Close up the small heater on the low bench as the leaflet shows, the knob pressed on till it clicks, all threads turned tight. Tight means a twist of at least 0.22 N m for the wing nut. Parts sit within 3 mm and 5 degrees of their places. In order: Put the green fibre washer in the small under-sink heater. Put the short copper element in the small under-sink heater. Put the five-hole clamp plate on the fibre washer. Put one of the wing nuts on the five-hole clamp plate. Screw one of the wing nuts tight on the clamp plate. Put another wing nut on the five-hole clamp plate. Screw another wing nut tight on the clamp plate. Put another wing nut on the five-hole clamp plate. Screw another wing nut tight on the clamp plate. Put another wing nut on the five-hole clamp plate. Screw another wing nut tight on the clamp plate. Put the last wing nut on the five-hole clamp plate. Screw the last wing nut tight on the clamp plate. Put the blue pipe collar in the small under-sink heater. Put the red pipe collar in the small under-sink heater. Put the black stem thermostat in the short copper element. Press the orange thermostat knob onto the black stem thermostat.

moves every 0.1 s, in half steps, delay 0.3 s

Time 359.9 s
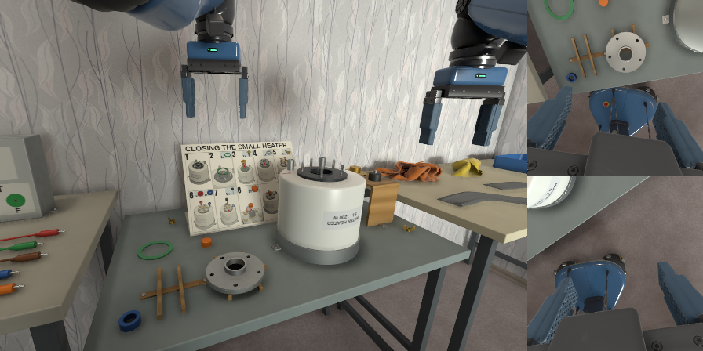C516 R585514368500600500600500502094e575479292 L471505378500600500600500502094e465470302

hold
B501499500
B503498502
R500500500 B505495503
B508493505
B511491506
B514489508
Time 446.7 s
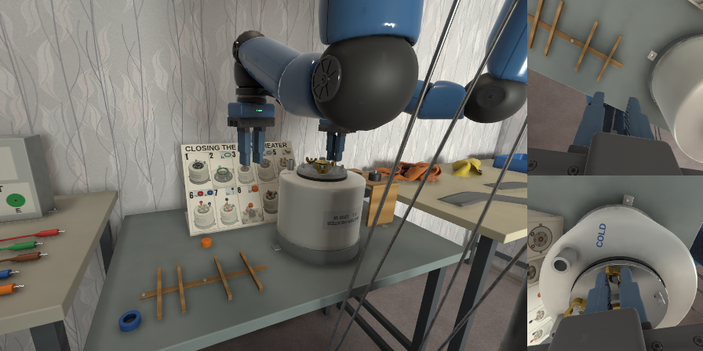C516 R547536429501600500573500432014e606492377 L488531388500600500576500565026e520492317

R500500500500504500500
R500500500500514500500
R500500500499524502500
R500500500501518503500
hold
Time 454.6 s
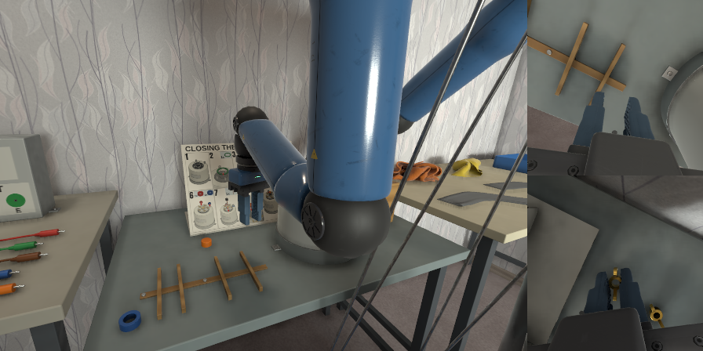C516 R533589500470594517551501586015e585503425 L488565388500600500576500565026e520528318

R500464500e500462500 L500462500e500462500
R501466498e500462500 L500466500e500462500
R501462498e501462498 L500462500e500460500
R500460500e501460498 L500460500e500460500
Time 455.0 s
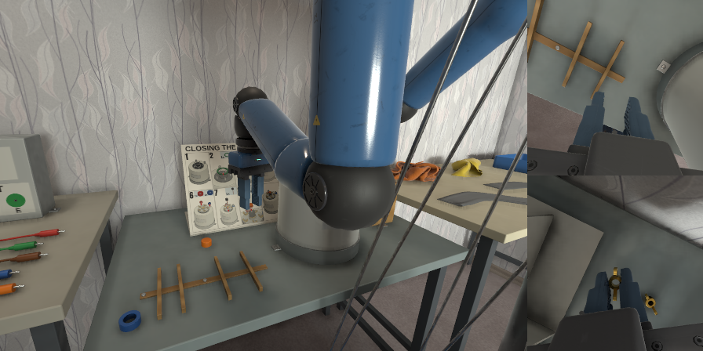C516 R533579500470594517551501586015e585495424 L488556388500600500576500565026e520519318

R500460500e500462500 L500460500e500460500
R500460500e501462498 L500462500e500462500
R500462500e500462500 L500462500e500462500
R500462500e500462500 L500462500e500462500
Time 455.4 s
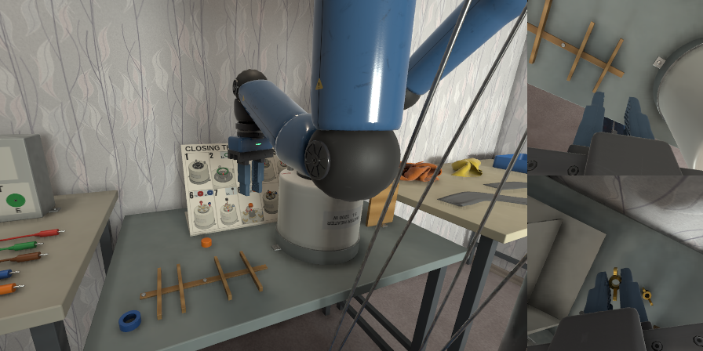C516 R533570500470594517551500586015e585486424 L488547388500600500576500565026e520511318

R500464500e500462500 L501462498e501462498
R500464500e500462500 L501464498e501462498
R500464500e500462500 L500466500e501462498
R500470500e498458504 L500472500e501462498
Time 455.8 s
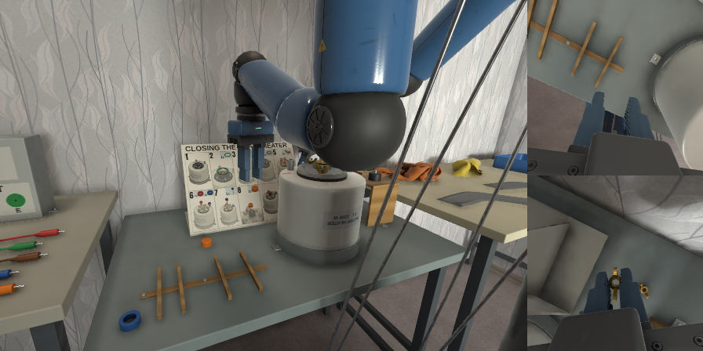C516 R533562500470594517551501586015e585477424 L488539388500600500576500565026e520502318

R500482500e496462507 L500482500e502470496
Re498482504 Le501486498
hold
hold
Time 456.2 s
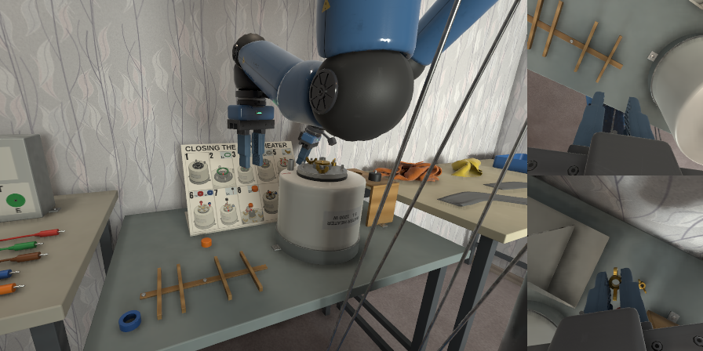C516 R533554500470594517551501586015e585469425 L488531388500600500576500565026e520494318

hold
hold
R499480486500484496500 L476498489
R497456469500464491500 L454498480
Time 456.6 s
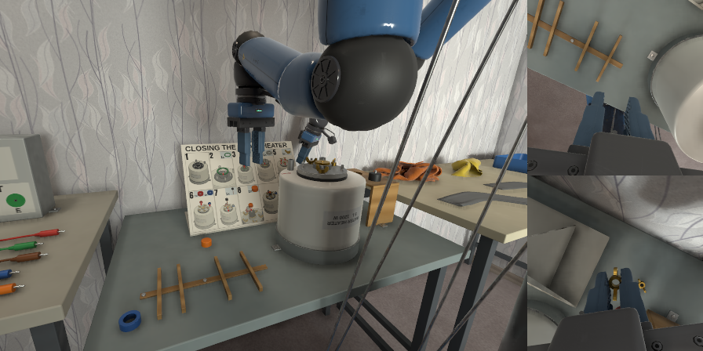C516 R533554500470594517551501586015e585466425 L488531388500600500576500565026e520492317

R494432449500444487500 L449500477
R492418432501428485500 L452500479
R490420415498416487500 L471498486
R488434398495408488500
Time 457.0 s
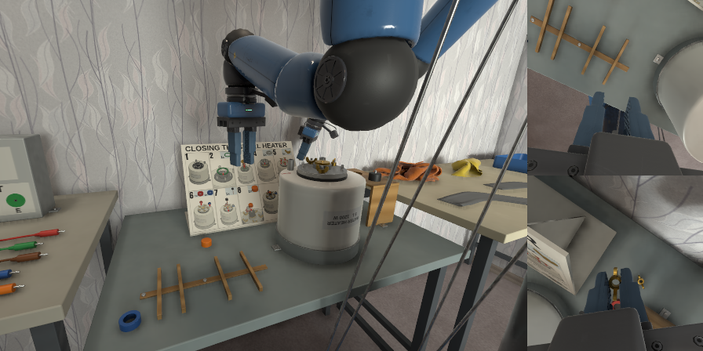C516 R532547495472595512534498594015e586470422 L482531385501600500576499565026e520493318

R487458386493408492500
R487480377492410498500
R485492373489414503500
R483498372488416505500
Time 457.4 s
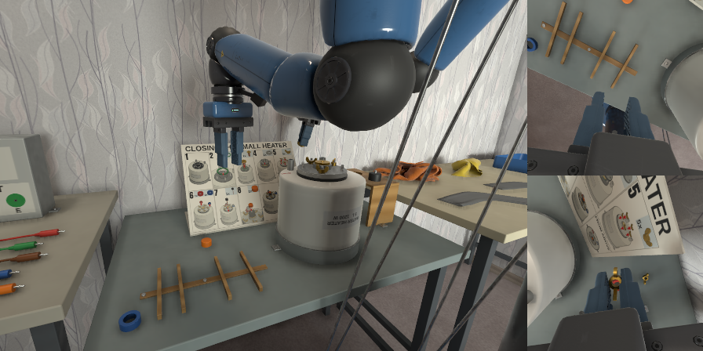C516 R530531475479598495470498595015e587476413 L477531383501600500576499565026e521493320

R484500375489422508500
R484502375488432509500
R484504379491452509500
R484508391494472506500
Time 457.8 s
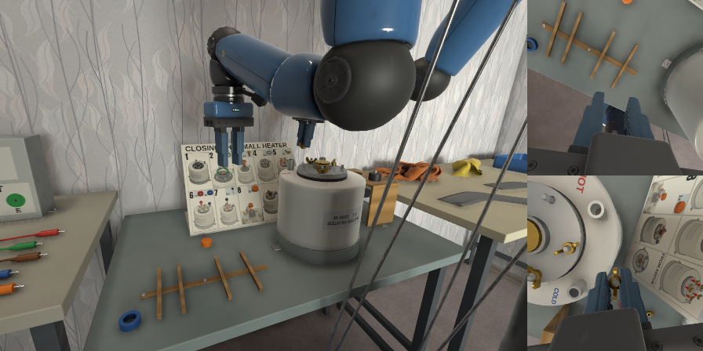C516 R526530444487596475415502552015e587483400 L477531383500600500576500565026e521493320

R489512419496488503500
R495514451
R495510479
hold
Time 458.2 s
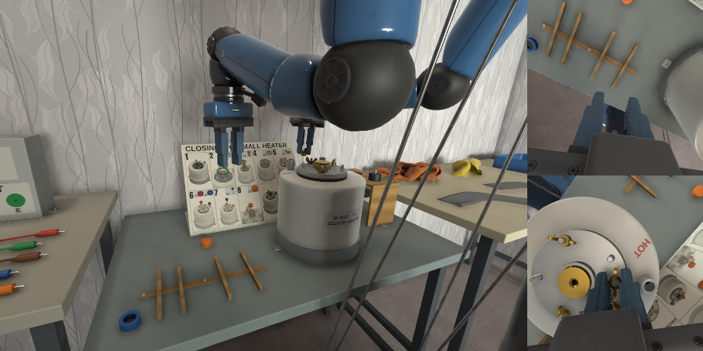C516 R523532421490594468404500529015e590487389 L477531383500600500576500565026e521493320

hold
R500500500
hold
R502502501
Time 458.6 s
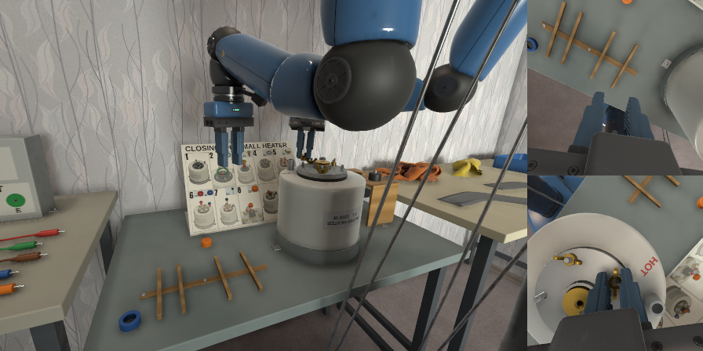C516 R523533418490594468404500529015e591488388 L477531383500600500576500565026e521493320

R502504501
R500508500
R500508500
R499504502
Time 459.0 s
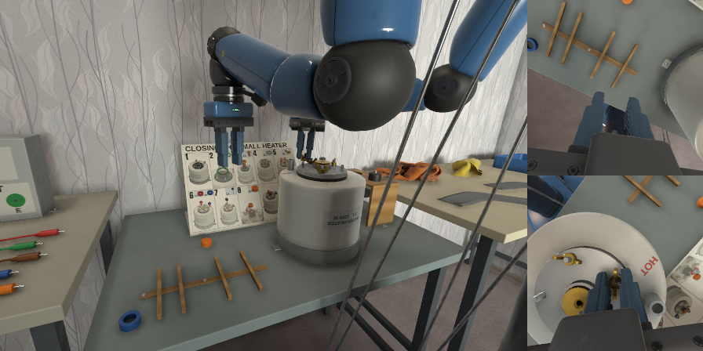C516 R523534419490594468404500530015e591488388 L477531383500600500576500565026e521493320

R501502503
R500502500
hold
R501500498
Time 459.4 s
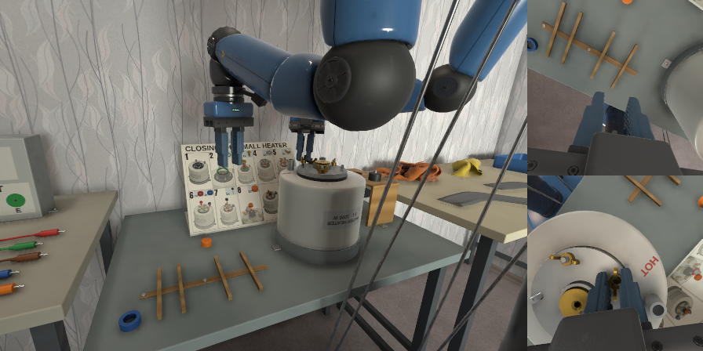C516 R523535419490594468404500530015e591488388 L477531383500600500576500565026e521493320

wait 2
R502500501
R502504501
R500508500
R501510498
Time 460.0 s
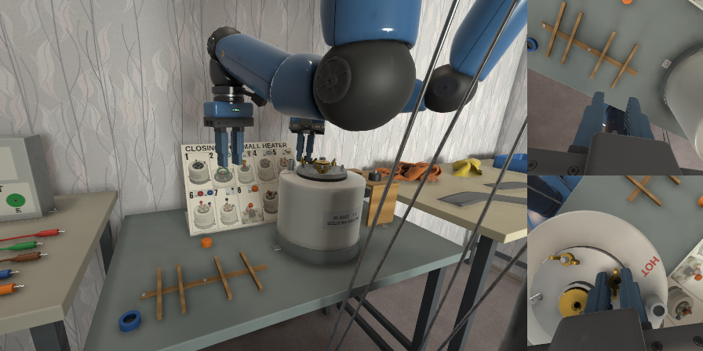C516 R523535419490594468404500530015e591488388 L477531383500600500576500565026e521493320

R500510500
R500512500
R500510500
L500500500
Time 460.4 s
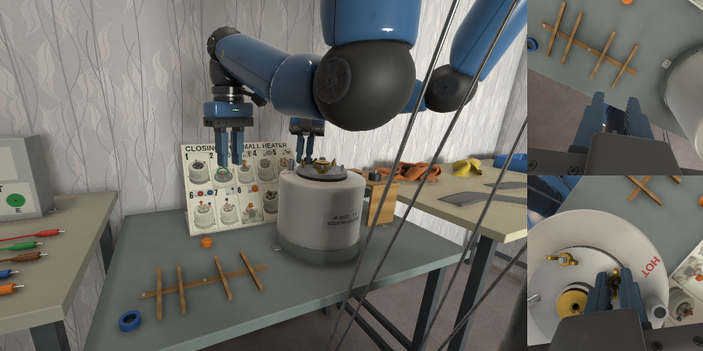C516 R523537419490594468404500530015e591488388 L477531383500600500576500565026e521493320

hold
hold
R499500502
hold
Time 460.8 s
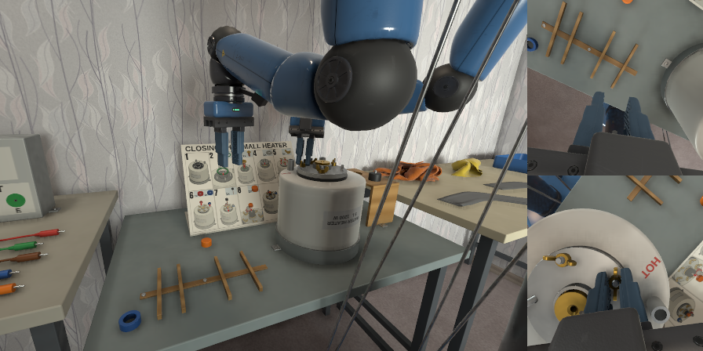C516 R523538419490594468404500529015e591487388 L477531383500600500576500565026e521493320

hold
hold
R500500500
hold
